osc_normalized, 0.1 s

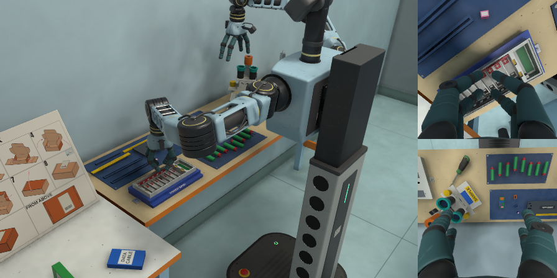R 456 -130 316, 0 0 -100, 0 100 0, 112, tips 19 -66 131, 19 66 131, -19 66 131, -19 -66 131. L 349 384 68, 0 -5 -100, -55 -83 4, 13, tips 19 15 131, 19 -14 131, -19 -15 131, -19 14 131. Base. Camera -564 1216 901, 56 -66 -51, -75 -66 3

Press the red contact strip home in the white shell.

[0.000, 0.000, 0.000, 0.000, 0.000, 0.000, -1.00, 0.000, 0.000, 0.000, 0.000, 0.000, 0.000, 0.000, 0.000, 0.000, 0.000, 0.000, 0.000, -0.012, 0.026, -0.019, 0.019, 0.006, 0.202, 0.77, 0.000, 0.000, 0.000, 0.000, 0.000, 0.000, 0.000, 0.000, 0.000, 0.000, 0.000, 0.000, 0.000, 0.000, 0.000]
